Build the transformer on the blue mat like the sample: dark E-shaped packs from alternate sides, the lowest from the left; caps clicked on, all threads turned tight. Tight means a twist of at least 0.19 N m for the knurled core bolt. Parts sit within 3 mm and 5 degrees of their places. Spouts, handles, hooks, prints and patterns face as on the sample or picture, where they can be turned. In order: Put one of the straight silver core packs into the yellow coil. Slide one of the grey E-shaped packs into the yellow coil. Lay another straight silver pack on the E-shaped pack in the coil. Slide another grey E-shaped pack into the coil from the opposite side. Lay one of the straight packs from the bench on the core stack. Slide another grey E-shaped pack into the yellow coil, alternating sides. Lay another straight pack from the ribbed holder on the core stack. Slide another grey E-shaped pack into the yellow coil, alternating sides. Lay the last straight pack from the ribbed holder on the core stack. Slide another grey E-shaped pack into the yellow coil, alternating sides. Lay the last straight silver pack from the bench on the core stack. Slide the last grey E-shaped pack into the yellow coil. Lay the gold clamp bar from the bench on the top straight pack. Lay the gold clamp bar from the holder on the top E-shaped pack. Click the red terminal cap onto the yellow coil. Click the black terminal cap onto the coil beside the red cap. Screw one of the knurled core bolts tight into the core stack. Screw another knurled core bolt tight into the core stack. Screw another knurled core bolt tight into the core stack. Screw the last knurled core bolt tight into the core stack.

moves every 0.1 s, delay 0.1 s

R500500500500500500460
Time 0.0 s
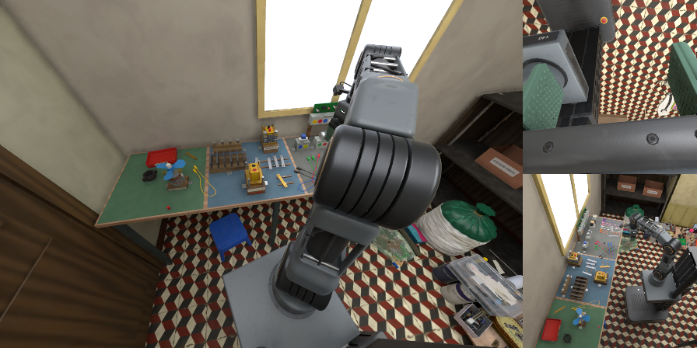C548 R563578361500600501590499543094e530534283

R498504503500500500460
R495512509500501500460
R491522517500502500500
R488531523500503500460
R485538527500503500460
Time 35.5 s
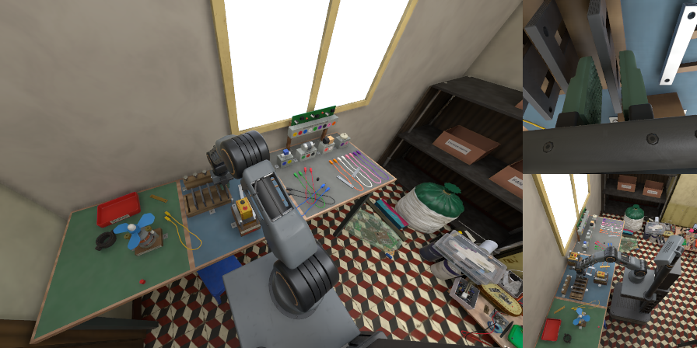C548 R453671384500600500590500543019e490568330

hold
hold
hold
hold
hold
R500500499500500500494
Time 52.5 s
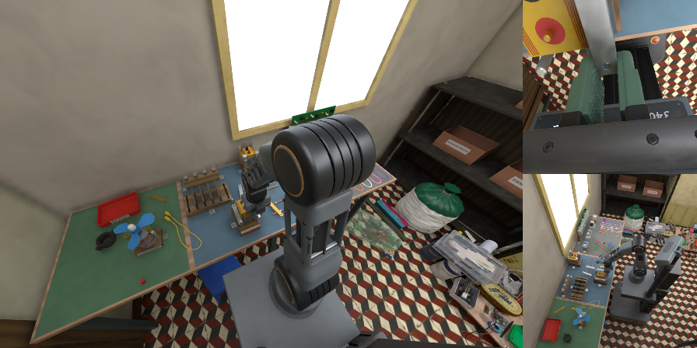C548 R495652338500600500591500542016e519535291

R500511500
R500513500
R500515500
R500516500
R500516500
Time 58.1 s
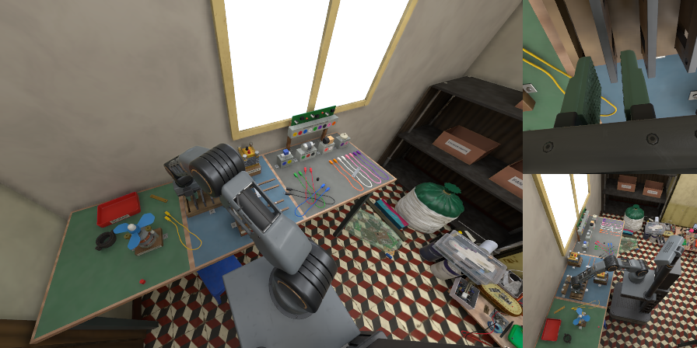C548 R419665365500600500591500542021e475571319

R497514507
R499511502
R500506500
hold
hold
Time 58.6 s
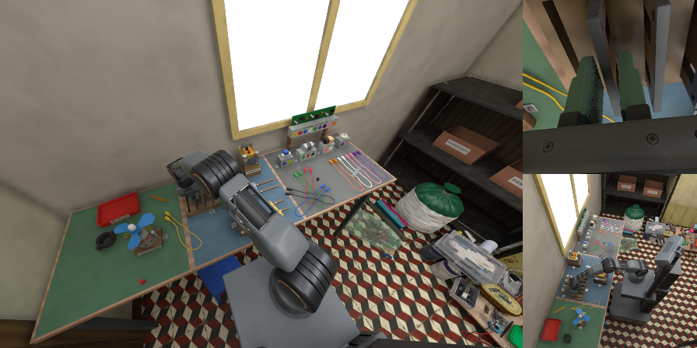C548 R418672368500600500591500542017e473577321

hold
hold
R500500500500500500494
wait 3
R500500500500500500496
hold
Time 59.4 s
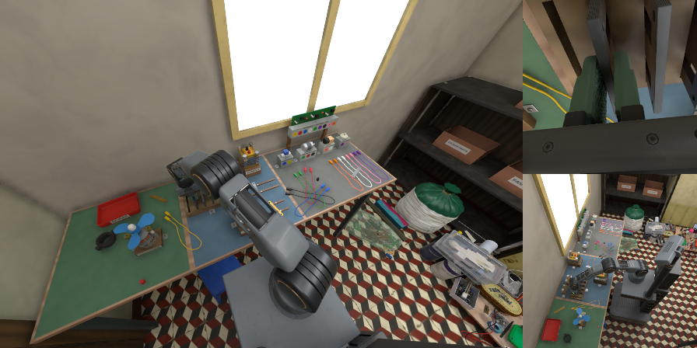C548 R418672368500600500591500542007e473577321

R500500500500500500497
hold
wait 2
R501491500
R501480499501500499500
R503466497503500495500
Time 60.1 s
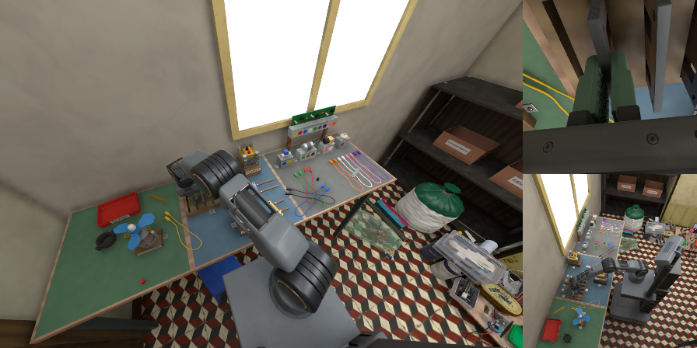C548 R418671368500600500591500542007e473577321

R507457492505500489500
R516456488507500483500
R526462485510500478500
R536482483512500473500
R543501481514500469500
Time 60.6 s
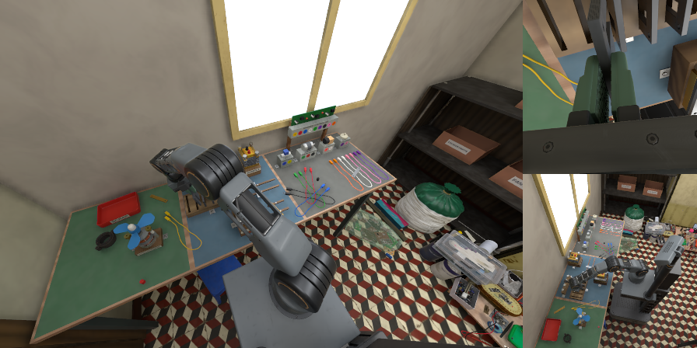C548 R426650363527595513586470540007e475565311

R545512480514500467500
R543511480514500468500
R535498478513500470500
R527483476513500471500
R521478472513500470500
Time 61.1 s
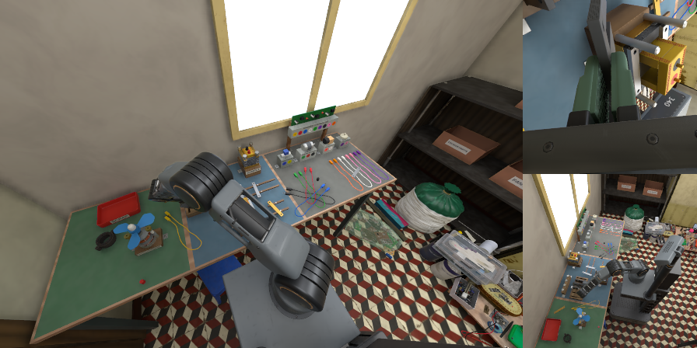C548 R446654353569565532559424527007e470567306

R518482469514500468500
R516492469514500468500
R514503471513500471500
R510523480509500480500
R505537490504500490500
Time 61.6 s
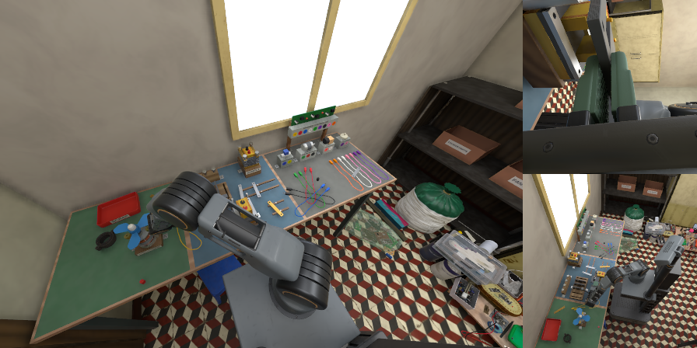C548 R456649337590507542507400503007e459580299

R502535496501500496500
R502524498501500498500
R501512499
hold
hold
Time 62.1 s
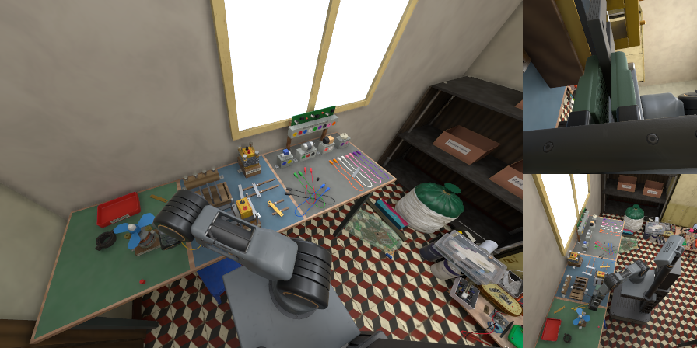C548 R457662335591500543500400500007e455590300

hold
R504502501500501499500
R508505503
R510504504500500499500
R510500504
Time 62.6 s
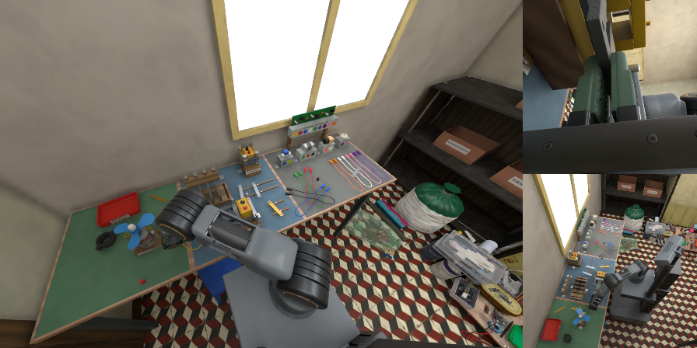C548 R459664336591500542500400500007e455591301

R511499504
R511499505
R513499506
R514499506
R515500506
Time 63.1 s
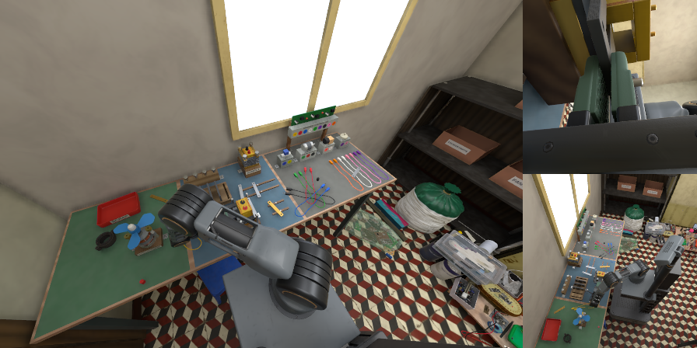C548 R466664339591500542500400500007e457588304

R514499506
R511499505
R507500503
hold
hold
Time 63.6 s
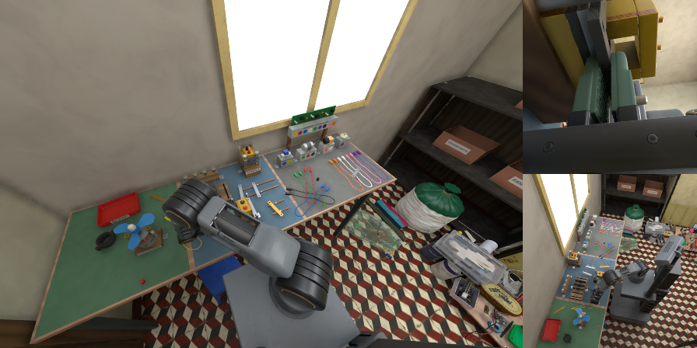C548 R471664342591500542500400500007e458587306

hold
R500500500500500499506
hold
R500500500500500500500
hold
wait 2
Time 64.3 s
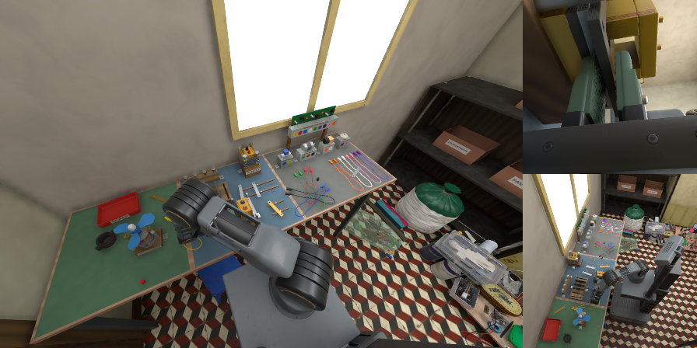C548 R471664342591500542500400500013e458587306

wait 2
R494500497
R488499495
R490495495
R496491498
R503492502
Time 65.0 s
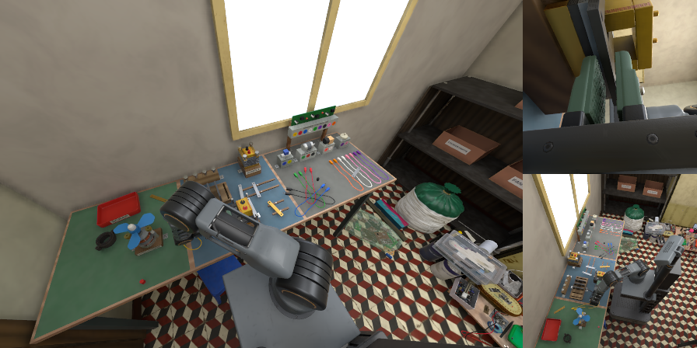C548 R468663340591499542500400500013e458588305

R507495504
R509498504
R508499503
R506500502
R504500502
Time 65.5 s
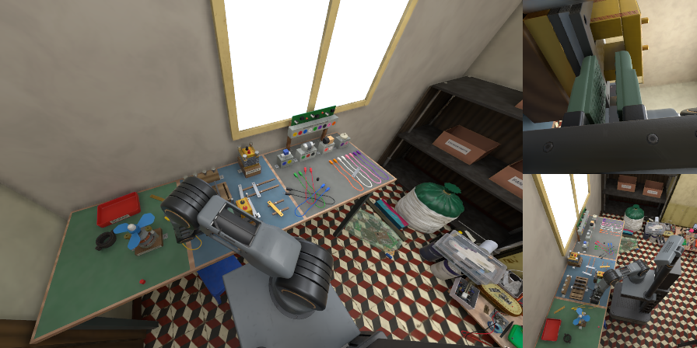C548 R471661342591499542499400500013e459585306

hold
hold
R494495497500500500519
R489488496500500501500
R491475500499501504500
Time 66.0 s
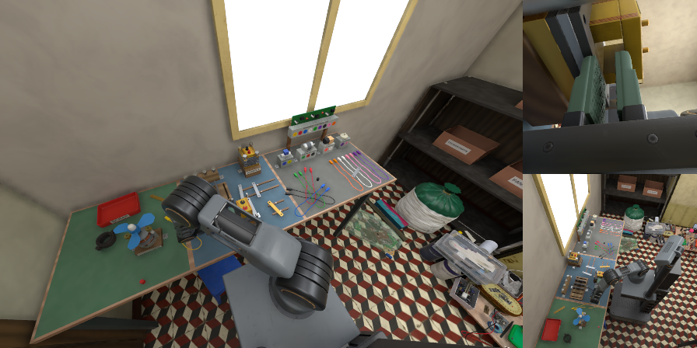C548 R471660341591499542499400500013e459584305

R497465509497501508500
R503468522494502517500
R505479532491502525500
R505492537490503530500
R504502538489503531500
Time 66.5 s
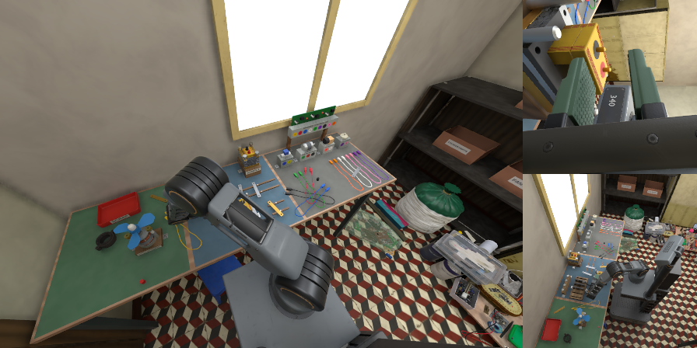C548 R469646349589525539523403508032e470566306

R502514538489502531500
R502523538490502531500
R502528537490503531500
R501530537489503532500
R501530537489502532500
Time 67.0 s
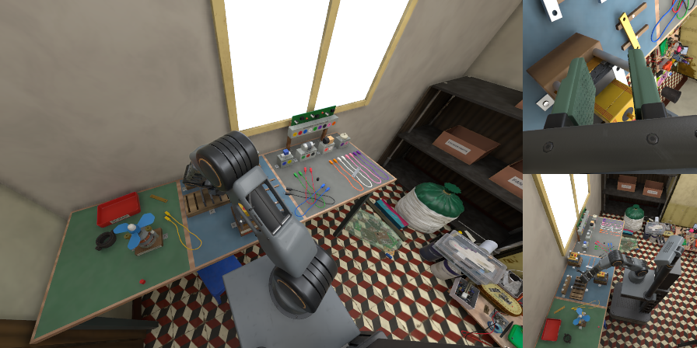C548 R470654369561575524572434523032e485558315

R501529538489502531500
R500528536490503530500
R500527533491503528500
R500522525493502521500
R500517515496500514500
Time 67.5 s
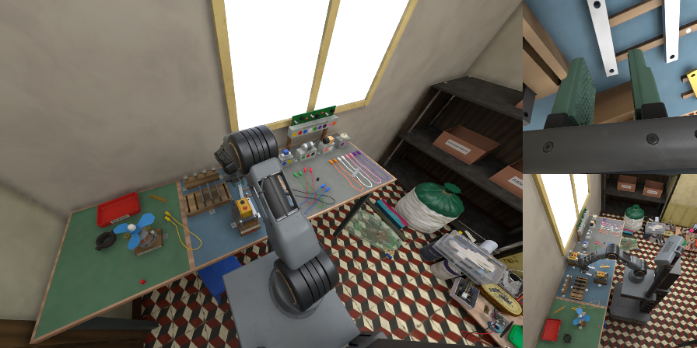C548 R470669389513599505595487527032e496564330

R499510506498500507500
hold
hold
hold
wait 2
R500500499
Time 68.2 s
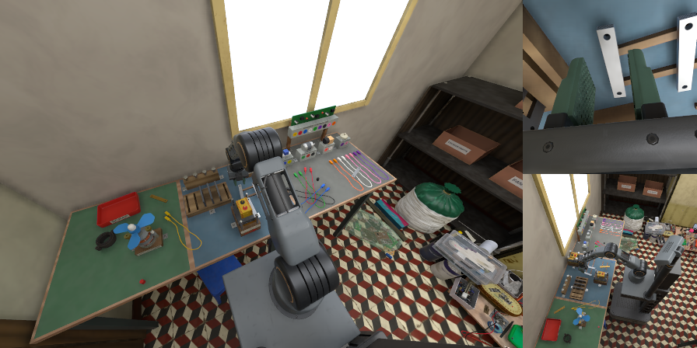C548 R470673393500600501596500527032e498568335

hold
R500500499
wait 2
R498507505500500500493
R497514510
R497520513
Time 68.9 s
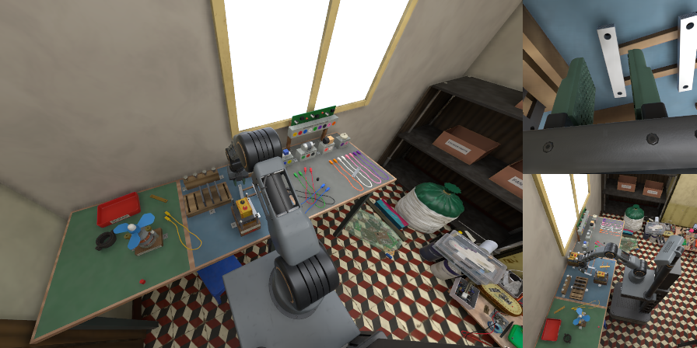C548 R470674394500600501596500527032e498569335

R497522512
R498520508
R499514503
R500507500
hold
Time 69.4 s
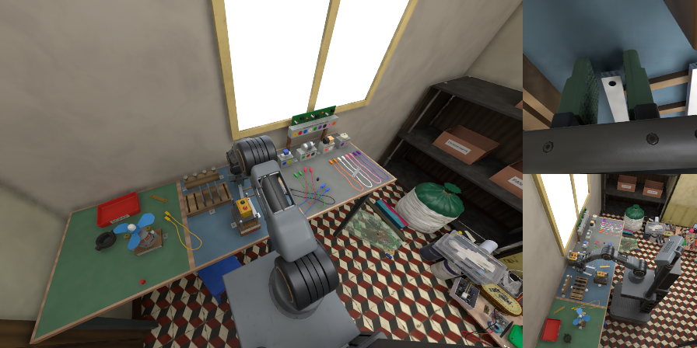C548 R469684398500600500596500526025e496579340

hold
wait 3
R500499501
hold
hold
hold
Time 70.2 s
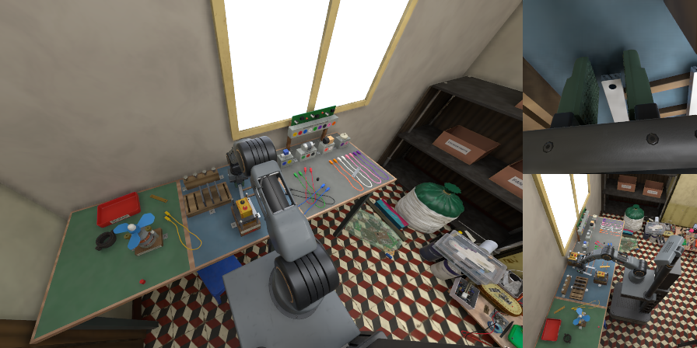C548 R469684398500600501596500527025e496579340

R500500500500500500494
hold
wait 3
R500500500500500500494
hold
R500500500500500500494
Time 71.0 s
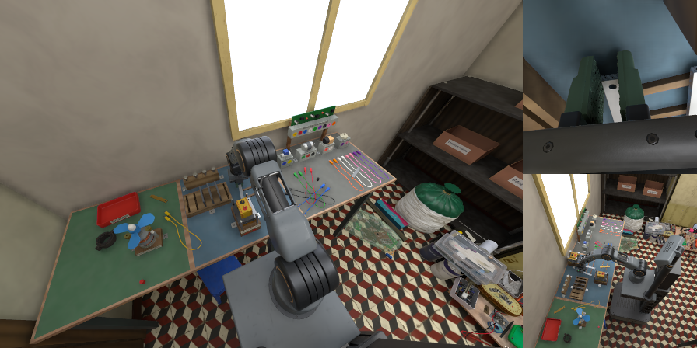C548 R468684398500600501596500527016e496579340

hold
R500500500500500500494
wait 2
R500492500
R500482500
R500468498
R500458495
R499452490499499500500
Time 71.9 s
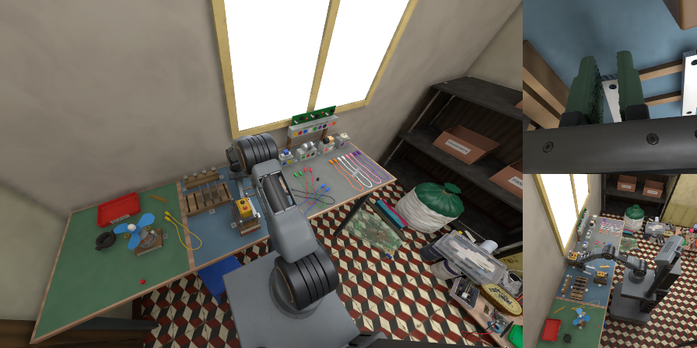C548 R469677398500600501596500527016e497574338

R499451485499498500500
R499454479500497500500
R499459471500497500500
R498468462499496500500
R498476456499495500500
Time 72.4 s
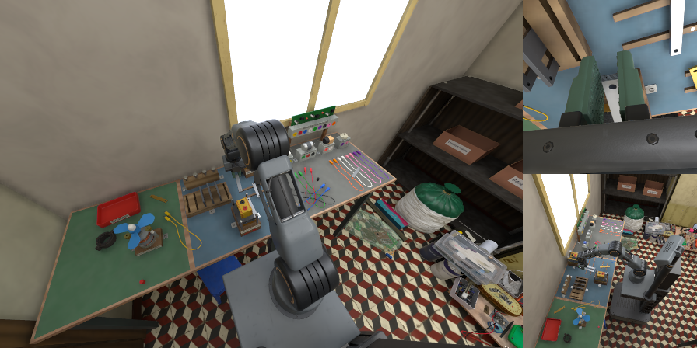C548 R468653388500600501595500530016e501557325

R498484452499494499500
R498489450499494499500
R498498452499494500500
R498506457500495500500
R498512471499497500500
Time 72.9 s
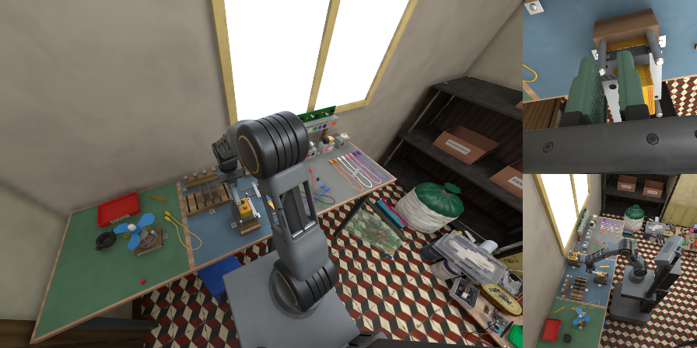C548 R467645364500600501592500540016e505544308

R499514485499498500500
R500510495
hold
hold
hold
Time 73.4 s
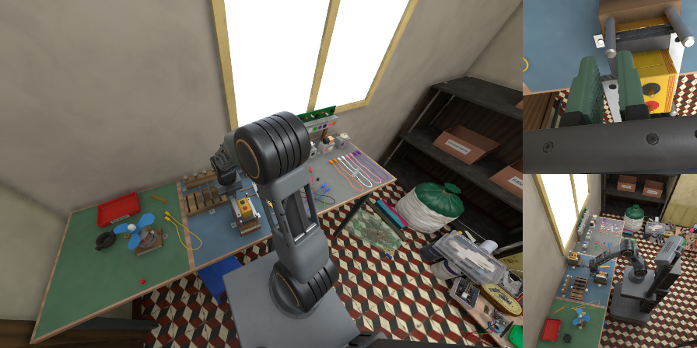C548 R467650355500600500590500543016e504543305

R500505501
R500511500
R500514500
R501514500
R501515500
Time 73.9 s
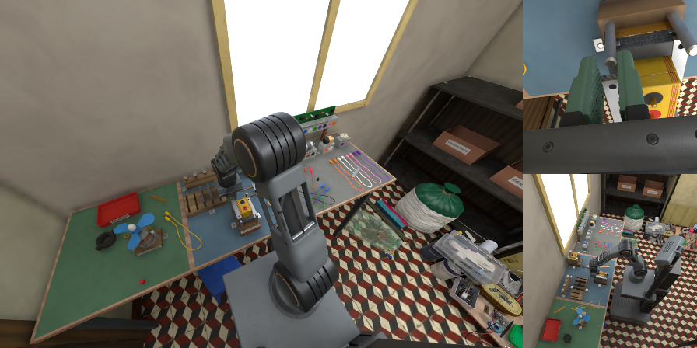C548 R467655355500600500590500543016e502545308

R500517500
R500515501
R501511500
R501505500
hold
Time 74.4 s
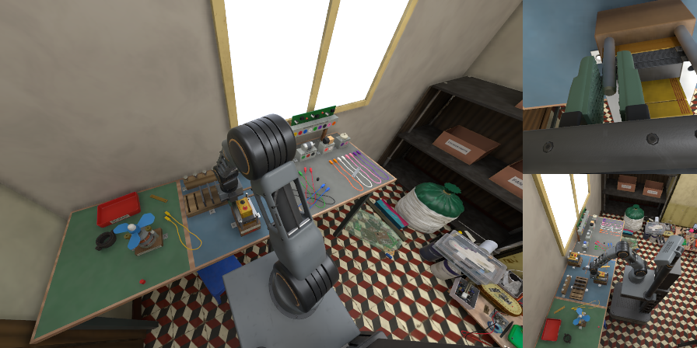C548 R467662356500600500590500543016e500547312

hold
R500500500500500500510
R500500500500500500505
hold
hold
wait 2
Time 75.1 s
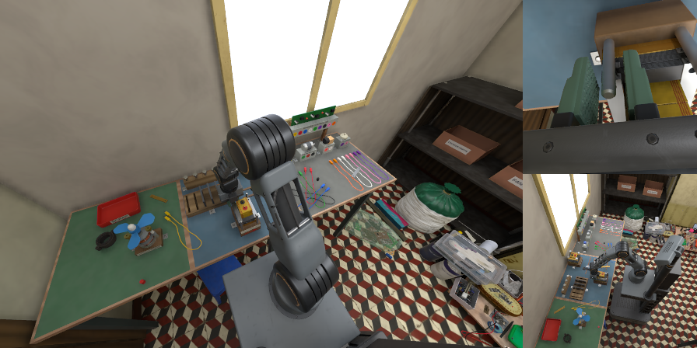C548 R467662356500600500590500543021e500547312

hold
hold
R500493500500500500509
R500485500
R500477500
R499473502
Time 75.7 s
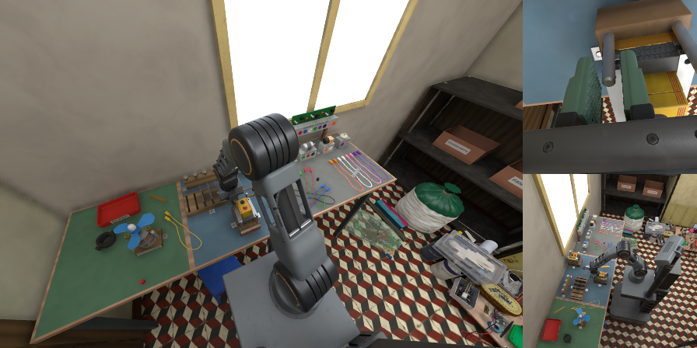C548 R467658356500600500590500543021e501546310

R491477508
R482486514
R474503520
R471518523
R472524523
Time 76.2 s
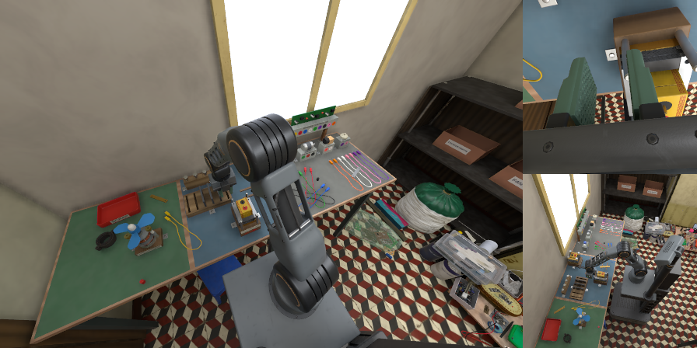C548 R459652362500600500590500543030e500546310

R476523520
R482517515
R488512510
R494506504
hold
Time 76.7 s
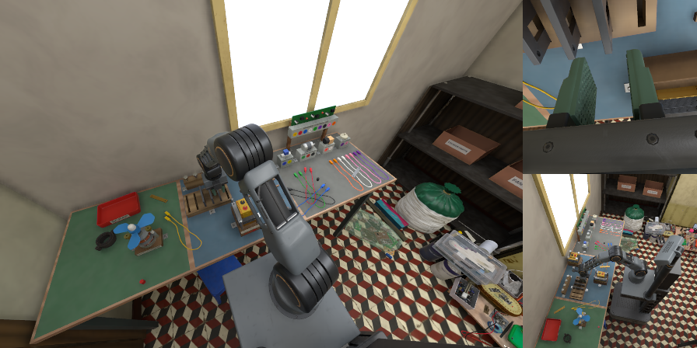C548 R449661370500600500590500543030e491557319

R500500500
hold
R500500501500501500494
R498503506
R495506511
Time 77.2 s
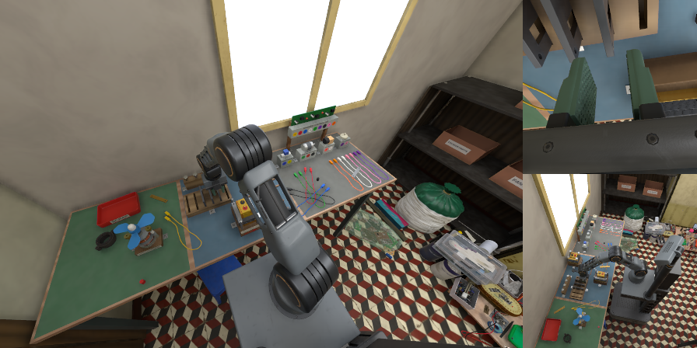C548 R448662371500600500591500542030e490558320

R492511518
R490513521501500501494
R492515518
R495515513
R498513507
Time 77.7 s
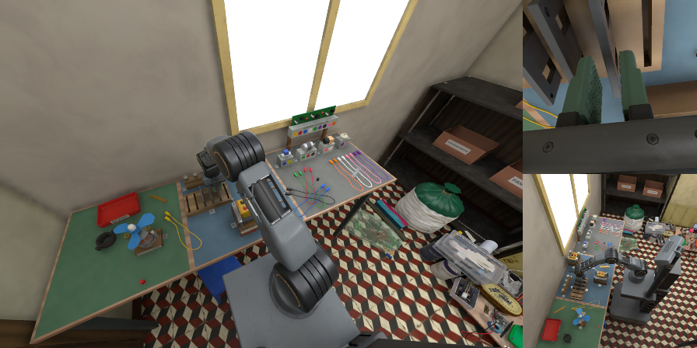C548 R444668379499600501591500542019e487566325

R499511502
hold
R500502500500500500497
R500500500
hold
hold
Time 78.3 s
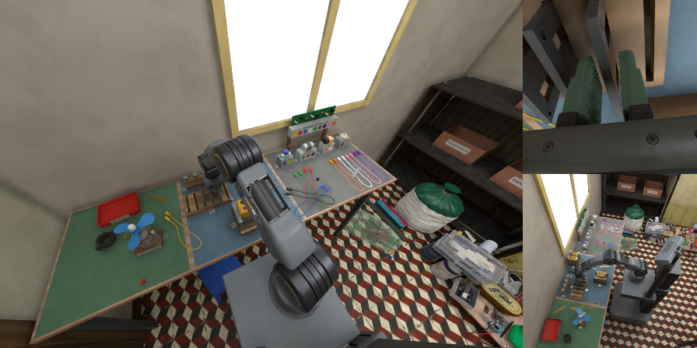C548 R444672380499600501591500542019e486570328

hold
hold
hold
R500500500500500500494
hold
R500500500500500500497
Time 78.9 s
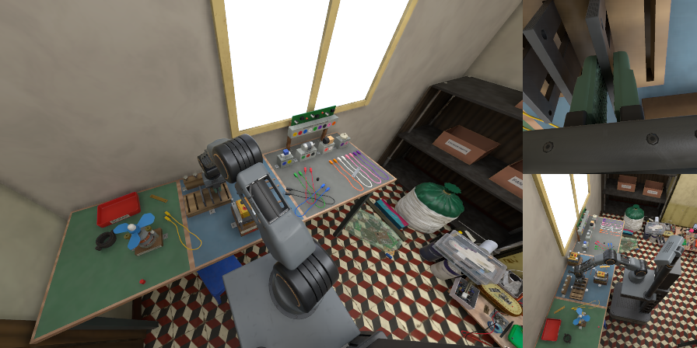C548 R444672380499600501591500542010e486570328

hold
R500500500500500500497
hold
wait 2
R500491500
R500482499500500501500
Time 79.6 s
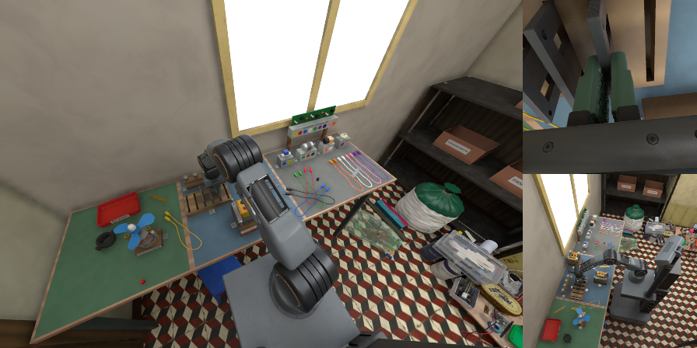C548 R444672380499600501591500542007e486570328

R501470496499500505500
R504462493496500509500
R512458491493500515500
R523460492491500519500
R534466495490500521500
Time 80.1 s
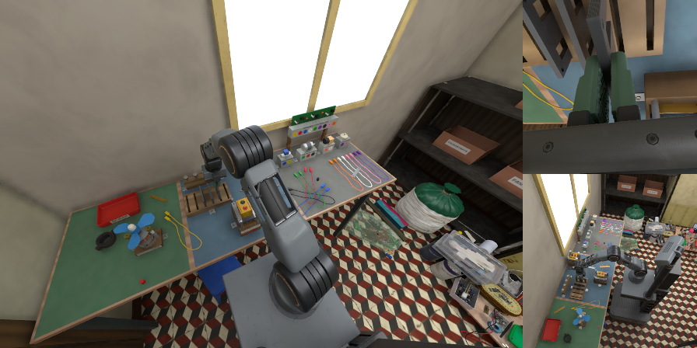C548 R448654377483598494589518541007e497556322

R541472498490500522500
R544477500490500523500
R546481500489500523500
R547488500489500523500
R548496500489500523500
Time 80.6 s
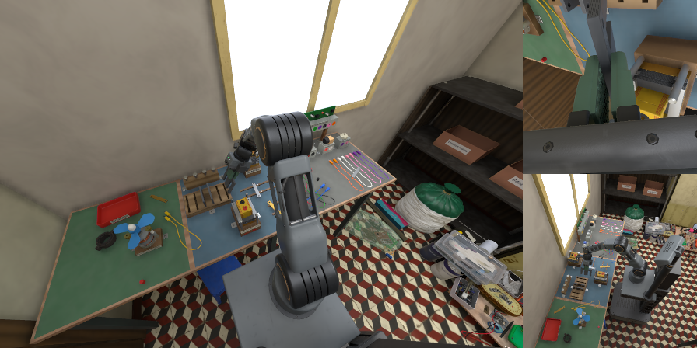C548 R467642376450583477576555535007e512551323

R548505500489500523500
R545512501490501522500
R539522501491501519500
R532526499493500516500
R523510491493500515500
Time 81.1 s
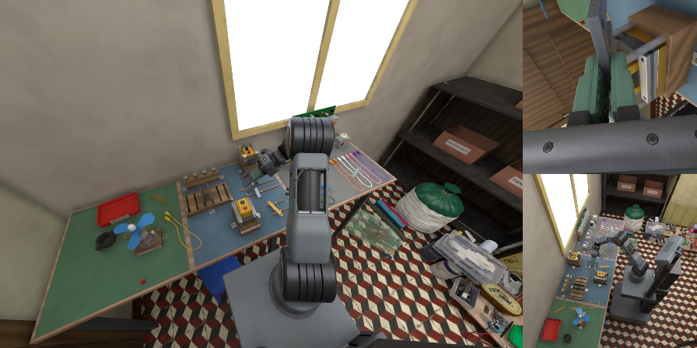C548 R491646377422552465547586521007e528561335

R515491482493500515500
R513494470492500518500
R515509464491500521500
R515522467491500520500
R512528473493500516500
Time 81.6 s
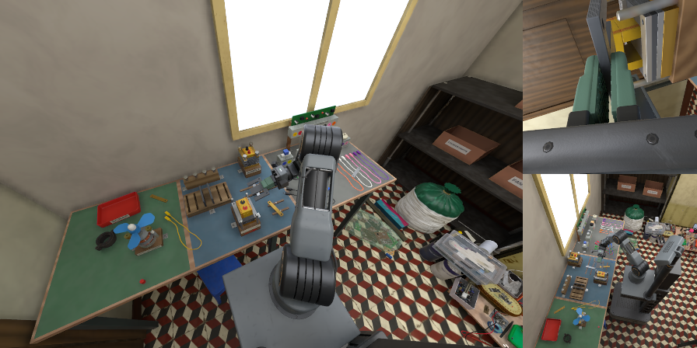C548 R501650366411519459518598508007e538569341

R506526482495499510500
R503518491497499505500
R501509496499500502500
hold
R500500500
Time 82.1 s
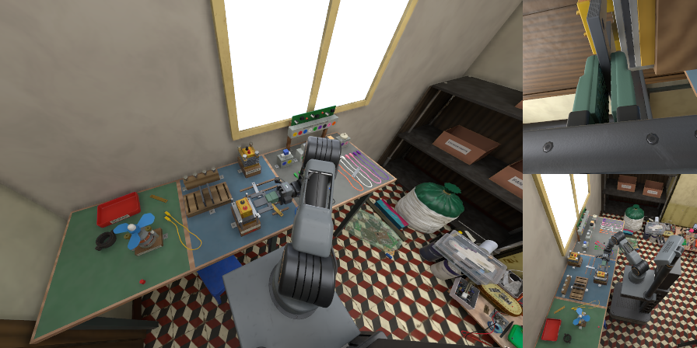C548 R505661358409500458501600500007e543583346

hold
hold
R496501498499499501500
R493502496
R490502496500499501500
R490500496
